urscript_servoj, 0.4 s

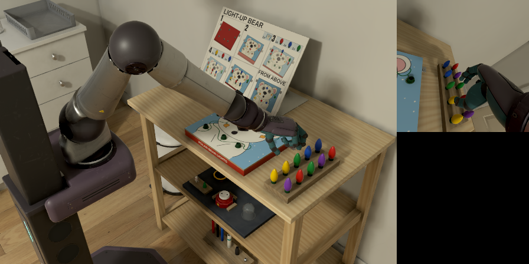R joints 76 42 49 114 41 -26 -67, 511 -305 110, 21 -18 -96, 83 -49 27, 45, tips 15 17 124, 24 76 126, 6 77 125, -10 40 66, -21 39 60. Torso joints 620. Base. Camera -244 -885 876, 48 64 -60, 77 -63 -5
servoj([1.3234, 0.7295, 0.8583, 1.9925, 0.7091, -0.4550, -1.1617])
rq_move(137)
set_thumb([0.015, 0.017, 0.124])
set_index([0.024, 0.076, 0.126])
set_middle([0.006, 0.077, 0.125])
set_ring([-0.010, 0.040, 0.066])
set_little([-0.021, 0.039, 0.060])
set_torso([0.620])
set_base([0.000, 0.000, 0.0000])

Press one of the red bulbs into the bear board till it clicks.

servoj([1.4002, 0.8122, 0.8637, 1.9466, 0.6144, -0.5589, -1.0747])
rq_move(136)
set_ring([-0.010, 0.040, 0.065])
set_torso([0.621])
